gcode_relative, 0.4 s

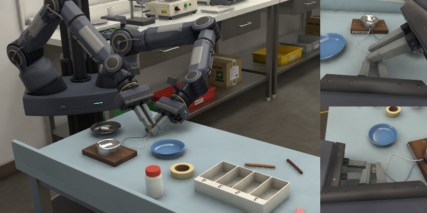R 611 206 44, 63 36 -68, 50 -87 0, 11. L 609 211 17, 44 -77 -47, -87 -50 0, 16. Camera 2027 35 627, -93 14 -35, 16 98 -5

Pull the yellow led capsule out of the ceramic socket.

T1 G91 G1 X-0.3 Y0.1 Z6.4 A0.0 B0.0 C0.0 S0.0
T2 G91 G1 X0.3 Y-0.2 Z-0.9 A0.0 B0.0 C0.0 S0.0
